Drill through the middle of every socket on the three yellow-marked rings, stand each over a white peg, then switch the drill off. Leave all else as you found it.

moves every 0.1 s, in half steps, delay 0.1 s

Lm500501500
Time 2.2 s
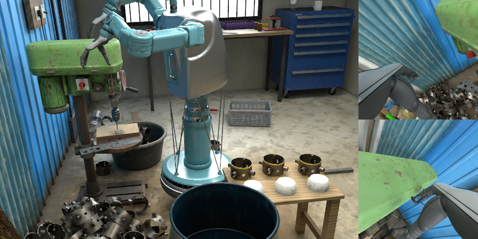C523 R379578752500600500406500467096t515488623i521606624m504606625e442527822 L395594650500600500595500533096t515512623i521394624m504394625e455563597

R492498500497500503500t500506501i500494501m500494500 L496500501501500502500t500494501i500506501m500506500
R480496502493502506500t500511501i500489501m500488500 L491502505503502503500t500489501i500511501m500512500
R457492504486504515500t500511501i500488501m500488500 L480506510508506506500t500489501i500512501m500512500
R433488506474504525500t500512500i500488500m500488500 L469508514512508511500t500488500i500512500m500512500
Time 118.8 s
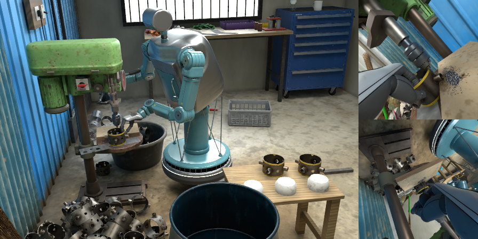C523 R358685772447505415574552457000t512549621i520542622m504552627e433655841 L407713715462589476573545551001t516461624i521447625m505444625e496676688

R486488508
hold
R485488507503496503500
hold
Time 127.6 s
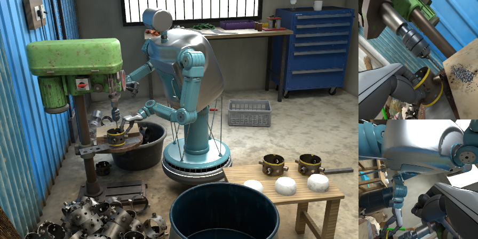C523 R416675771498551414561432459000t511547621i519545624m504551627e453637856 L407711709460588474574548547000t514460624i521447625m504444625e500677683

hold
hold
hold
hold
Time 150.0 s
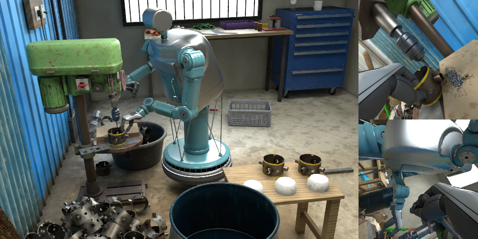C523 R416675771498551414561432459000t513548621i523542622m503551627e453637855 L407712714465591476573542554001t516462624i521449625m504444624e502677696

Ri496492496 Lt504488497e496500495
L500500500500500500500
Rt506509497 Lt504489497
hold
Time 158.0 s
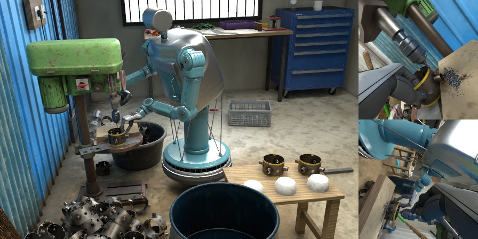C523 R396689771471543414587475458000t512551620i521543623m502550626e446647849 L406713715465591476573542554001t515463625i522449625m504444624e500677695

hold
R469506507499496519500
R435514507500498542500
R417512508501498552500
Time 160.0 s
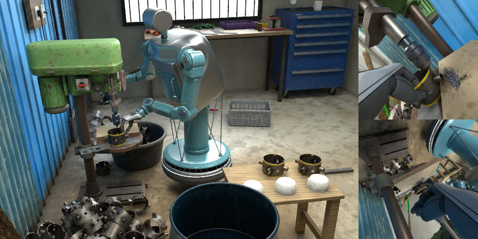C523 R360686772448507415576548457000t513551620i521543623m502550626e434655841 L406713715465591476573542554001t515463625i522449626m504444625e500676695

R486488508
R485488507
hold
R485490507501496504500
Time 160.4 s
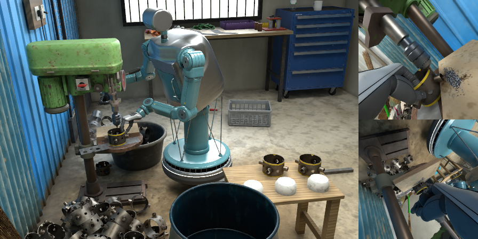C523 R360686772448507415576549457000t513551620i521543623m502550626e434655841 L406713715465591476573542554001t515463625i522449626m504444625e500677695

hold
R486488508
hold
R485490507
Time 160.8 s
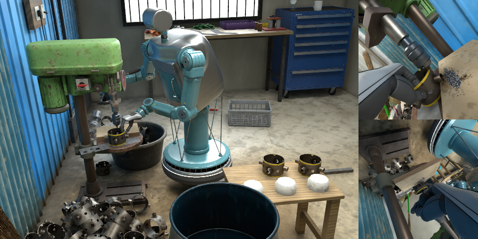C523 R360686772448506415575550457000t513551620i521543623m502550626e433655841 L406713715465591476573542554001t515463625i522449626m504444625e500676695

R485488507503496503500
hold
hold
R486488508
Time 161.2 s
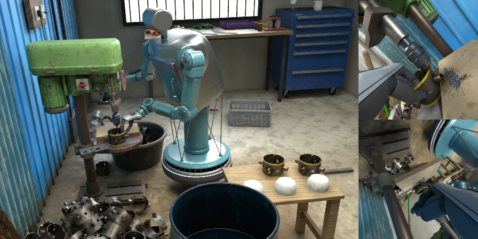C523 R359685772448506415575550457000t513551620i521543623m502550626e433655841 L406713715465591476573542554001t515463625i522449626m504444625e500677695

R486488508503496503500
hold
R485488507
Re485498498
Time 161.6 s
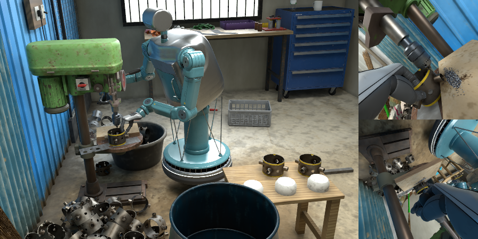C523 R359685772448505415575551457000t513551620i521543623m502550626e433655841 L406713715465591476573542554001t515463625i522449626m504444625e500677695

hold
R486488508503498503500
hold
R486488508503496503500
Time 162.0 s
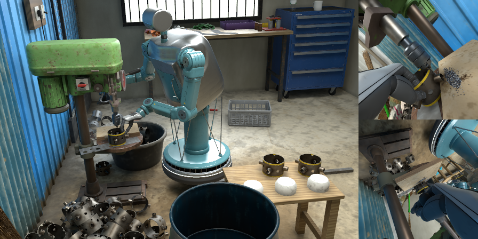C523 R358685772447505415574551457000t513551620i521543623m502550626e434656840 L406713715465591476573542554001t515463625i522449626m504444625e500677695

hold
R485488507
hold
R486488508503496503500
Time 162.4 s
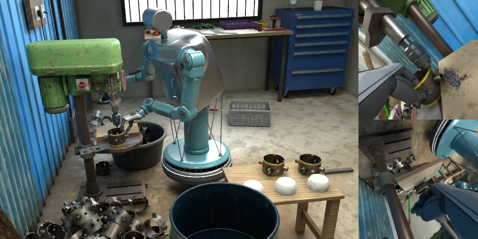C523 R358685772447504415574552457000t513551620i521543623m502550626e433656840 L406713715465591476573542554001t515462625i522449626m504444625e500677695

hold
hold
R485488507
hold
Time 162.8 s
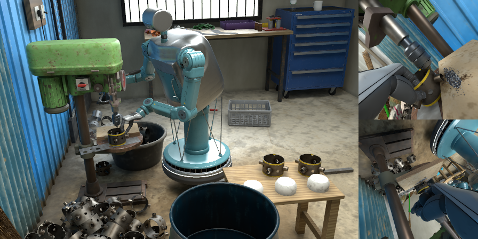C523 R357684772447504415573553456000t513551620i521543623m502550626e433656840 L406713715465591476573542554001t515463625i522449625m504444625e500677695

R498494507502496501500
hold
hold
R498496507
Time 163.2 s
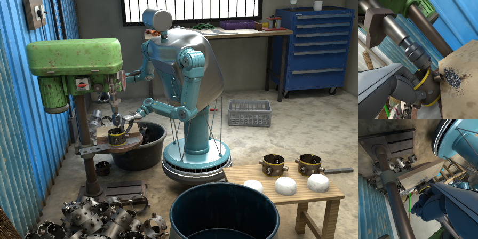C523 R356684772448503415573554458000t513551620i521543623m502550626e432656839 L407713715465591476573542554001t515462625i522449625m504444624e501677695

hold
hold
R500496508
hold
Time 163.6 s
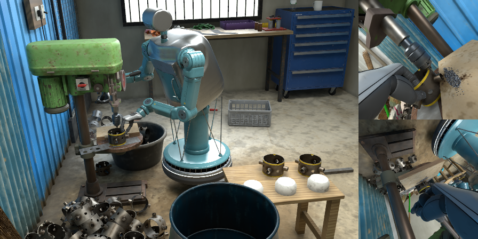C523 R356683772448503415573554458000t513551620i521543623m502550626e431656839 L407713715465591476573542554001t515463625i522449625m504444624e501677695

L500500500
hold
hold
hold
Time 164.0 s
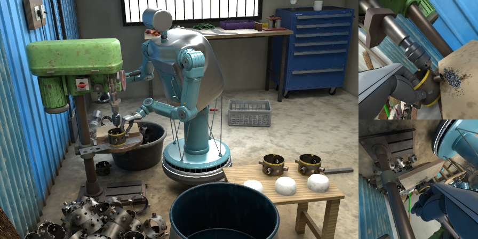C523 R356683772448503415573554458000t513551620i521543623m502550626e431656839 L407713715465591476573542554001t515463625i522449625m504444624e501677695

hold
hold
R525508507503498482500t507525484i497481488m503485491 Lt503487496i498510496m501503499
R552520507501498462500t506521489i497484491m503487493 Lt504481493i498514494m501504498
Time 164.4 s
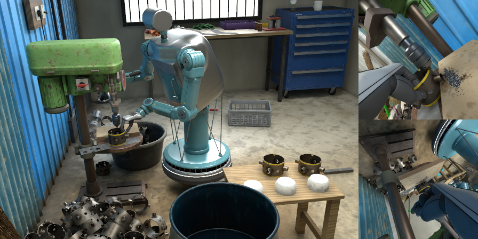C523 R356683772448503415573554458000t513551620i521543623m502550626e431656839 L407713715465591476573542554001t515463625i522449625m504444624e501677695

R588526507500498439500t506518491i498486493m503488494
R614524505502498422500t505515493i498488494m502489494
R633508506500498410500t505513494i498488494m503491495
R642486505499496406500t505512495
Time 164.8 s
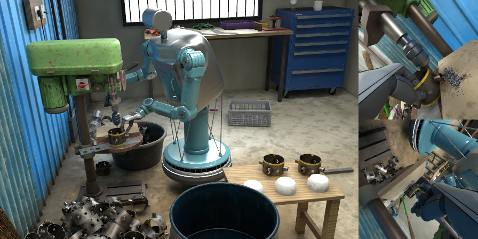C523 R372690771453523415588522458000t512551620i521545624m502549626e438654843 L407713715466591476573542554000t515462624i522449625m505445624e501677695

R640462506500496404500t505511495i498488494
R630442507500496404500m503492495
R604432506499496415500t505511495i498489495 L499494498495506504500
R579434505498496430500t505510495 L502490493491512505500e498502467
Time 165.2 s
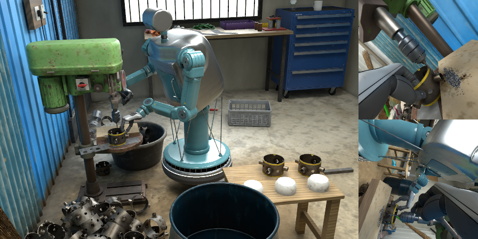C523 R402686771477546414582462457000t513550621i521544623m502549626e449645851 L407713715465591476573542554000t515462624i522449625m505445624e501677695

R552448507498496451500t504510496 L502488485493510504500e494502454
R531462507498494467500 L502488479495504506500e497502463
R513480509499494482500t504510496i497489495 L503486474e503502476
R504490507 L505482469499496502500e509500481
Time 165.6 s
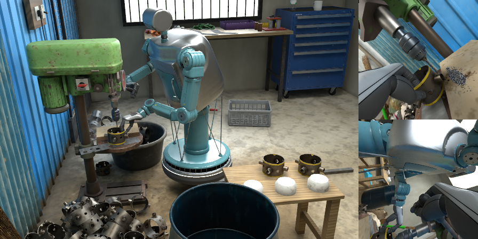C523 R416675771496551414563434458000t513550621i522545624m503550626e454638855 L407711712462589475575546548000t515462624i522450625m505444624e500677688

L510476449500486500500e511500480
R500496508499498496500 L517472426500478500500
L526470405499468502500
L532472392499460502500
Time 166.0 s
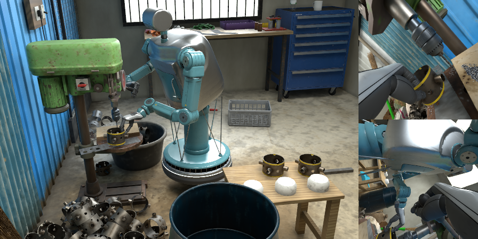C523 R416675771498551414561433459000t513549621i521545624m503550626e453637855 L409708703464589472572546553000t515462624i522450625m505444625e503677683

L537472387498456501500t505481493e518500478
L541472387498456501500e513500475
L546472390499458502500e515498474
L551474391496458501500e520498475
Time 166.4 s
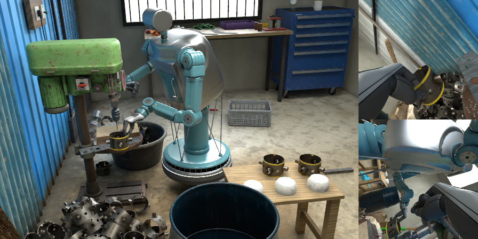C523 R416675771498551414561432458000t513549621i521545624m503550626e453637855 L417701676474589462551546573000t515462624i522450625m505444625e507677678

L555476391496458501500
L560478394498460501500
L567476398498462501500e531498493
L571476401498462501500e535500512
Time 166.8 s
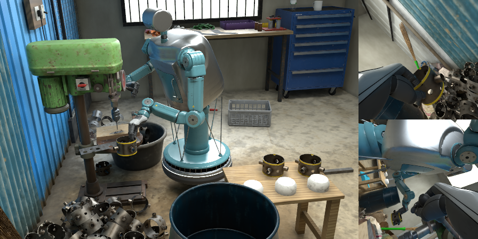C523 R416675771498551414561432458000t513549621i521545624m503550626e453637855 L429697653486589456527546584000t515462625i522450625m505444625e512677673

L578480405498464501500e536500514
L583480408496464501500e535496498
L587482413496466499500e537496504
L590482417498468499500e538494507
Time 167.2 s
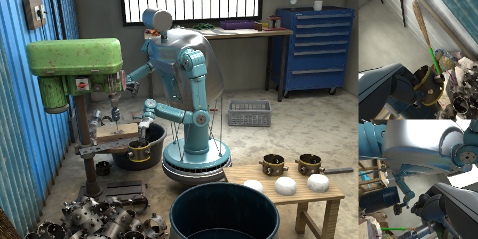C523 R416675771498551414561432458000t513549621i521545624m503550626e453637855 L444693635496589455507546589000t515462625i522450625m505444625e520676674

L596486423498470501500e543492497
L601486426498472501500t506481493i498514494e548488486
L604488431498474499500e554484484
L606488437498474499500e554480486
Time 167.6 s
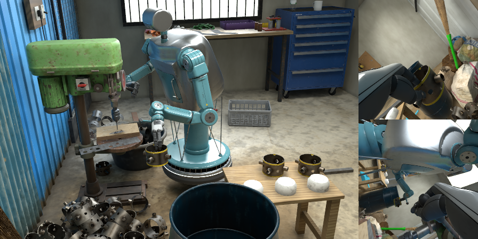C523 R416675771498551414561432458000t513549621i521545624m503550626e453637855 L467690615508589455484546588000t515462625i522450625m505444624e529675673

L608490442498474499500e556478491
L612492448498476499500e558476497
L615492451498478499500e561472502
L616494455498478501500e561470507
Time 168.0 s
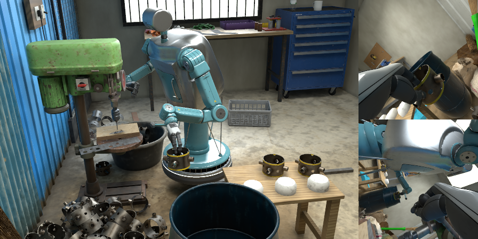C523 R416675771498551414561432458000t513549621i521545624m503550626e453637855 L490689602516589457469546583000t516462625i522450625m505444624e542670671

L618494460498480501500
L619496464498480499500
L620498468498480499500
L621500472498482499500e548466521
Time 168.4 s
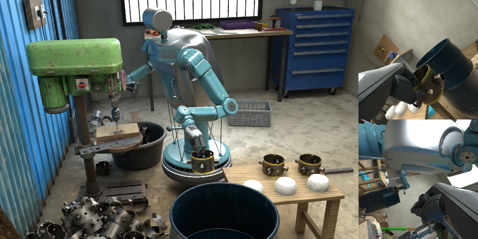C523 R416675771498551414561432458000t513549621i521545624m503550626e453637855 L516688593522589460456546577000t516462625i522450625m505444624e554663674

L622500476498482499500e546466522
L623500478498484499500e538468522
L623504479498484499500e534470523
L624504483498484499500e529472519
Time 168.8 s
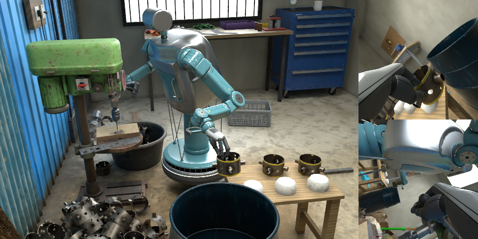C523 R416675771498551414561432458000t513549621i521545624m503550626e453637855 L542689587527589463447546571000t516462625i522450625m505444624e564656679

L624506488499484498500e524474518
L624506490499484498500e521476515
L625508492498484499500e519478509
L621508493498486499500e516480506
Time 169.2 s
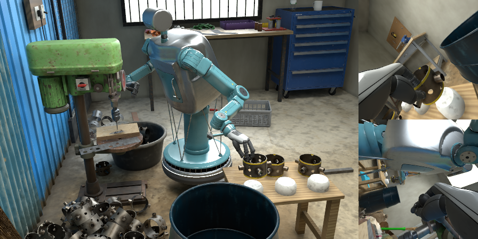C523 R416675771498551414561432458000t513549621i521545624m503550626e453637855 L566690584531589466440546565000t516462625i522450625m505444624e570650682

L611506494498488499500e513484500
L595506496499488498500e509488495
L567506501500492500500e505494494
L542502500498496499500e503496495
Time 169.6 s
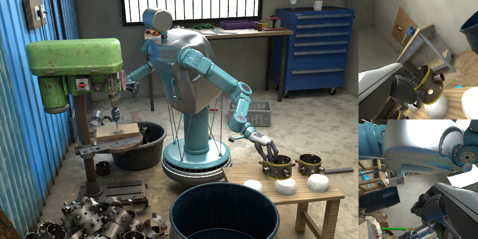C523 R416675771498551414561432458000t513549621i521545624m503550626e453637855 L593693582534589469433546558000t516462625i522450625m505444624e573646682

L519500501498498499500
Lt507482493i498514493
L499496502
L499496502499500498500
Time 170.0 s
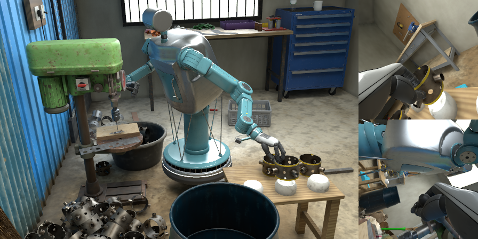C523 R416675771498551414561432458000t513549621i521545624m503550626e453637855 L599694582535589470431546556000t516462625i522450625m505445624e573646682

hold
hold
hold
hold
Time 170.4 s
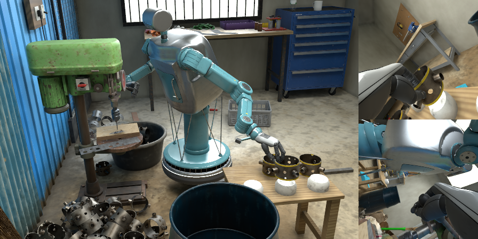C523 R416675771498551414561432458000t513549621i521545624m503550626e453637855 L599693582535589470432546556000t516462625i521450625m505445624e573646682

hold
hold
hold
hold
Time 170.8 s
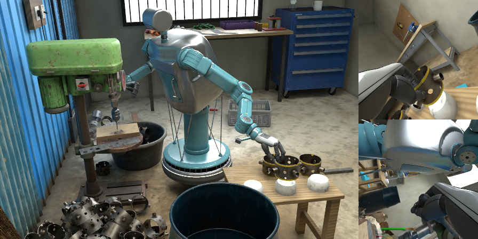C523 R416675771498551414561432458000t513549621i521545624m503550626e453637855 L598694582535589470432546556000t516462625i521450625m505445624e573646682

hold
hold
hold
hold
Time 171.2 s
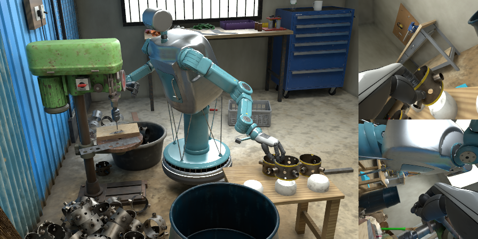C523 R416675771498551414561432458000t513549621i521545624m503550626e453637855 L598694582535589470432546556000t516462625i521450625m505445624e573646682

hold
hold
L500502500500494500500
L500508500502488501500
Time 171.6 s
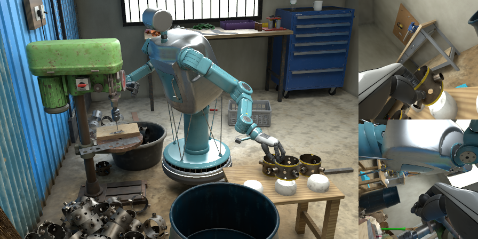C523 R416675771498551414561432458000t513549621i521545624m503550626e453637855 L598694582535589470432546556000t516462625i521450625m505445624e573646682

L498518499506482505500
L498528501508480506500
L500534500507484504500t505482493
L500534500504490501500
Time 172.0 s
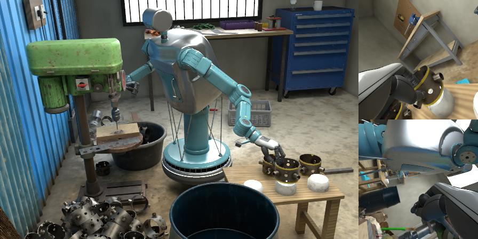C523 R416675771498551414561432458000t513549621i521545624m503550626e453637855 L598697582535591477425542551000t516462625i521450625m505445624e570649677

L500532500
L500532500
L500532500
L498530501e491508492
